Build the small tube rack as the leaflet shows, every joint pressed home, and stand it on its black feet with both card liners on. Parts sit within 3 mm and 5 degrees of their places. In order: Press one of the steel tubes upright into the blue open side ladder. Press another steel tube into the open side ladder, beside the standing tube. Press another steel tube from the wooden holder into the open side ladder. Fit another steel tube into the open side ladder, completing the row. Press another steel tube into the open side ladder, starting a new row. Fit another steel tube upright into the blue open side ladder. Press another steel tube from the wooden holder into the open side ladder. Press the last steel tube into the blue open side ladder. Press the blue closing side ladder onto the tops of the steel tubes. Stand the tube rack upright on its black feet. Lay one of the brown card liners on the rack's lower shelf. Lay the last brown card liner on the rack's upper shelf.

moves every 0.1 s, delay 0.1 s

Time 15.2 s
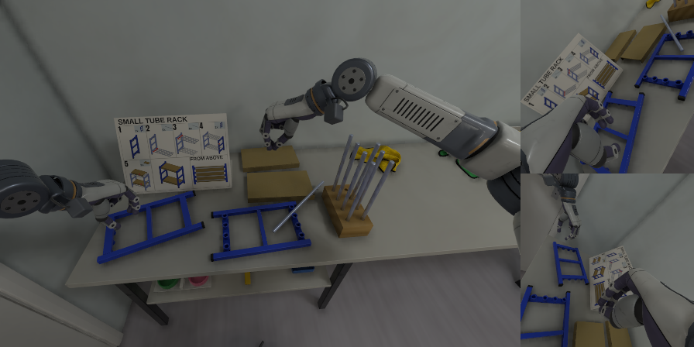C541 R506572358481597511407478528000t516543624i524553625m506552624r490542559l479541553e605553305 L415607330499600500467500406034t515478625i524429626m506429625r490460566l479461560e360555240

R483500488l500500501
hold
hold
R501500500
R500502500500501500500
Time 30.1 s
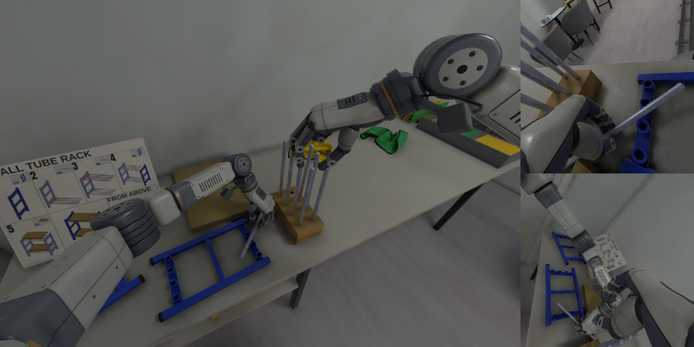C541 R525560327480598509404478517026t515526624i524567626m506568625r490541566l478539559e624552287 L499651359487599494407489534006t515465624i523444625m506444625r491460564l479461558e435589310

Lt502485495
Lr500500497l501499498
Lr500499497l500500498
hold
L500494500r500499497l500500498
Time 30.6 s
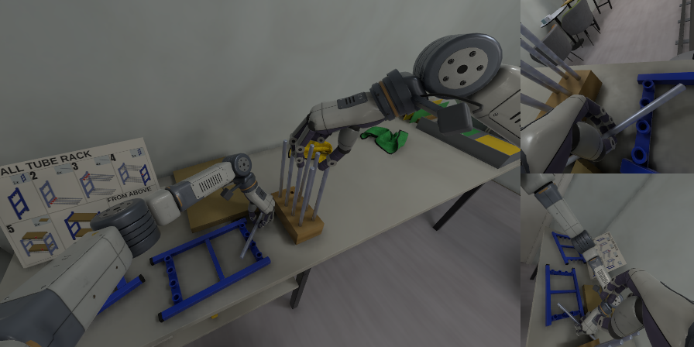C541 R525560327480598509404478517026t515526624i524567626m506568625r490541566l478539559e624552287 L499651359487599494407489534006t515465624i524445625m505444625r490460560l479460554e435589310

L500485500e495491503
L500477500
L500475500r499499499l500499499
L500474500499500499500
L500470500498498498500
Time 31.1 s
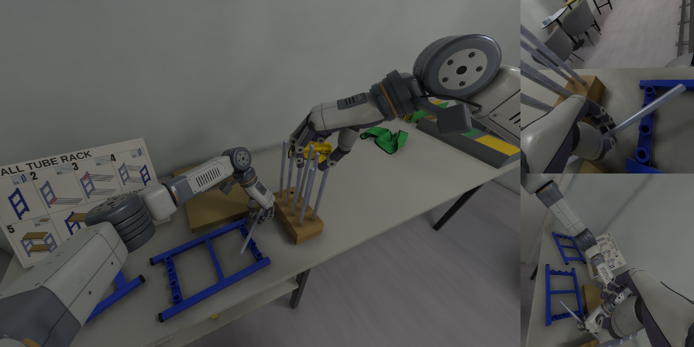C541 R525560327480598509404478517026t515526624i524567626m506568625r490541566l478539559e624552287 L499644359487599494406489534006t515465624i524445625m505444625r490459557l479460552e432586311

L498471500495495496500r500498499l500499499
L497474500492491495500
L496478499490489493500
L496480499489488493500
L495481499489488492500
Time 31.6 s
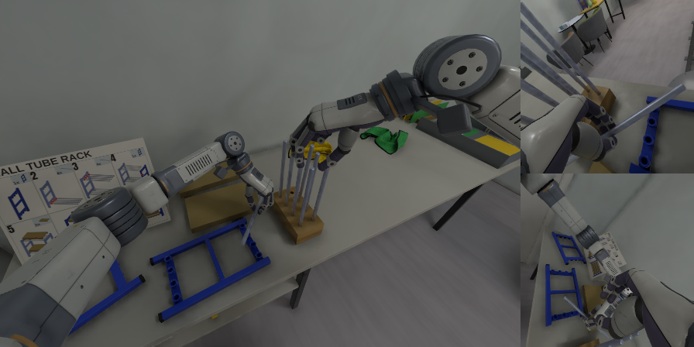C541 R525560327480598509404478517026t515526624i524567626m506568625r490541566l478539559e624552287 L498631358495599484403499525006t515465624i524445625m505444625r490457556l478458551e428583312

L496481499489489492500e488500497
L496482498489489492500
L495482498489488493500
L494484497489488493500
L493485496489488493500
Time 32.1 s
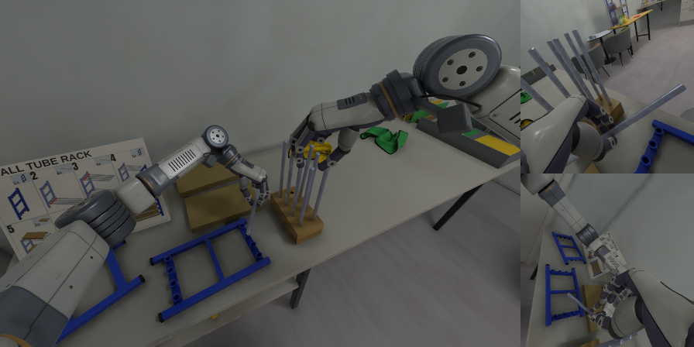C541 R525560327480598509404478517026t515526624i524567626m506568625r490541566l478539559e624552287 L497621357512594467401514504006t515465624i524445625m505444625r490457556l478458551e422584310

L493487495489488492500
L492487494490488492500
L491489494490488493500
L491488494489489493500
L492488494489489492500
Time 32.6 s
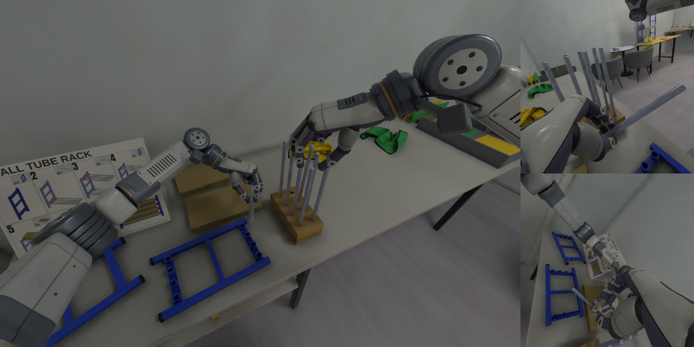C541 R525560327480598509404478517026t515526624i524567626m506568625r490541566l478539559e624552287 L494614354531584456405525481006t515465624i524445625m505444625r490457556l478458551e413588305

L492489493489488492500
L492489493489488492500t501485495i498509496m500507497e478508484
L492489493489488492500
L491491493490488493500
L491493492489488493500
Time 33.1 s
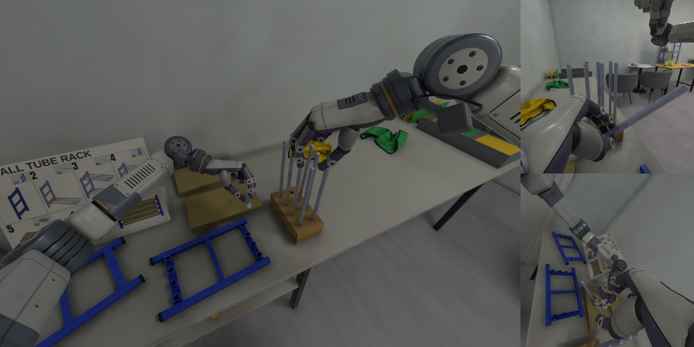C541 R525560327480598509404478517026t515526624i524567626m506568625r490541566l478539559e624552287 L491608350551570450415531457006t515465624i524445625m506444625r490457556l478458551e404592297

L490495491489489493500
L491496491489489492500
L490497491490488492500
L490497490489488492500
L490497490489488492500
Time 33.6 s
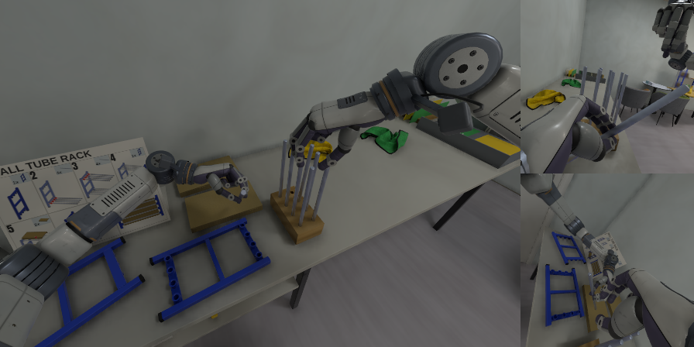C541 R525560327480598509404478517026t515526624i524567626m506568625r490541566l478539559e624552287 L487604346569553451430531436006t514465624i524445625m506444625r490457556l478458551e394597287

L491497490489488492500
L491498490489488492500
L490498490490489493500
L490499490490489493500
L491499490490489493500e485500475
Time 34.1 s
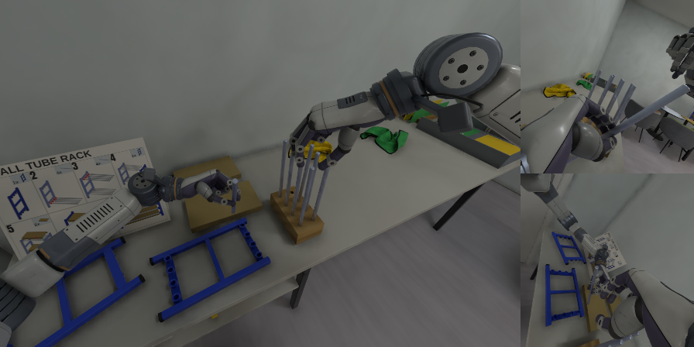C541 R525560327480598509404478517026t515526624i524567626m506568625r490541566l478539559e624552287 L483602342583536457447527420006t514465624i524445625m506444625r490457556l478458551e386600274

L492502490490489493500t503485495e486500475
L492504491491490493500e488501476
L492507490491490493500
L492507490491491494500
L492508490491491494500
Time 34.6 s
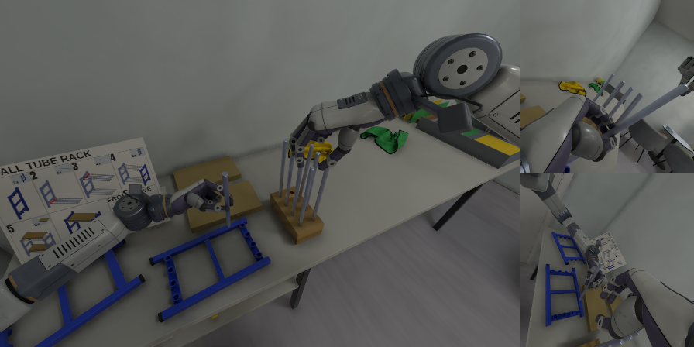C541 R525560327480598509404478517026t515526624i524567626m506568625r490541566l478539559e624552287 L479603337594518470467517407006t515465624i524445625m506444625r490457556l478458551e380601262

L492508491491491494500e498509474
L492508491492490494500e501513472
L493508490492490494500e503514471
L493511491492492494500e503512473
L495516493494494495500e505512478
